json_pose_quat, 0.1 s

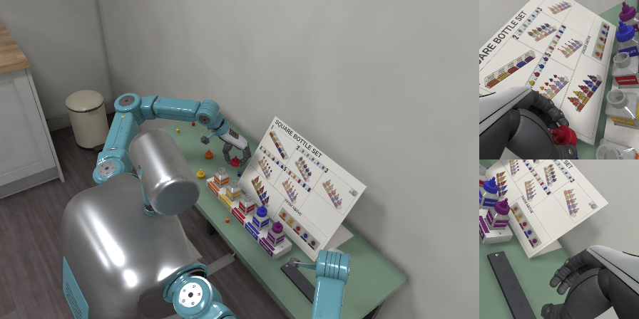R 440 -341 153, -1 0 -100, 92 39 -1, 25, tips 15 27 124, 24 67 125, 6 66 125. L 535 204 115, 0 0 -100, -78 62 0, 25, tips 16 -26 124, 24 -65 125, 5 -67 125. Base. Camera -148 -657 1092, 47 58 -66, 81 -59 6
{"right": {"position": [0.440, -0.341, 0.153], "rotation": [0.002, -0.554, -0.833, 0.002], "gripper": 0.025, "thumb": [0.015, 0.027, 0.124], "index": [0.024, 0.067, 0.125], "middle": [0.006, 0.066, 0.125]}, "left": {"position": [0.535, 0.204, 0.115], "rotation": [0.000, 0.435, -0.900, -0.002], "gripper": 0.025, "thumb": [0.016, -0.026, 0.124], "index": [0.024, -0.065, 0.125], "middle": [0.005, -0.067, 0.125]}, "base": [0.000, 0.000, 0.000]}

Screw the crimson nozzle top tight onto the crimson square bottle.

{"right": {"position": [0.439, -0.341, 0.153], "thumb": [0.015, 0.027, 0.125], "middle": [0.006, 0.067, 0.125]}, "left": {"position": [0.521, 0.165, 0.128], "rotation": [0.001, 0.508, -0.862, 0.003], "gripper": 0.010, "thumb": [0.018, -0.051, 0.115], "index": [0.022, -0.053, 0.121], "middle": [0.005, -0.054, 0.120]}}
